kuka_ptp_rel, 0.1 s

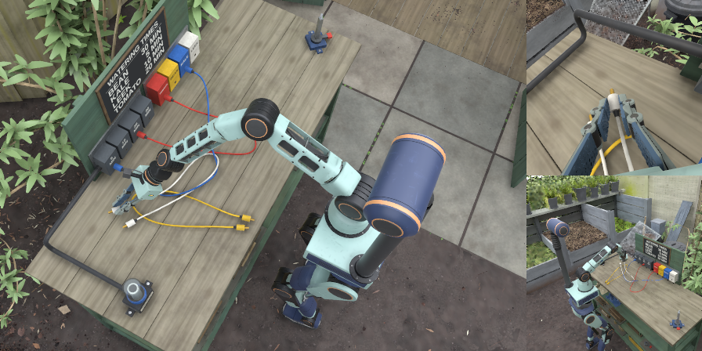R joints 4 61 26 83 51 10 -96, 713 277 58, 45 53 -72, 76 -65 0, 18. Torso joints 389. Base. Camera 65 707 1777, 15 -40 -90, -89 -46 6

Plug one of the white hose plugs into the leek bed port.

PTP_REL {A1 0.03, A2 -3.23, A3 -1.87, A4 1.73, A5 2.44, A6 1.52, A7 -0.35}
GRIP(0.3)
